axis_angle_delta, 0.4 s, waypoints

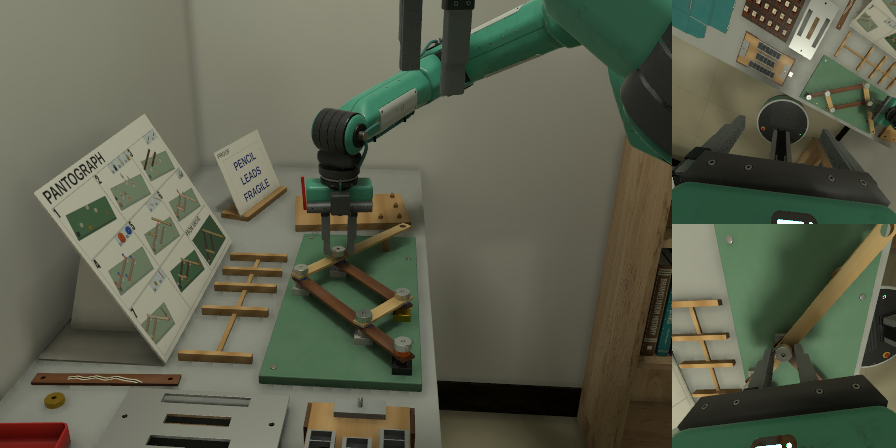R 489 -353 850, 1 -1 -100, -99 17 -1, 31. L 493 73 1237, 0 0 -100, 0 -100 0, 110. Base. Camera 723 699 1361, -20 -90 -40, -98 21 0

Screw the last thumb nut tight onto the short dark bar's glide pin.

right position: 0.1 0.0 0.0; rotation: -0.01 0.01 1.00 44.5
left position: 0.0 0.0 0.0
base: 0.0 0.0 0.0
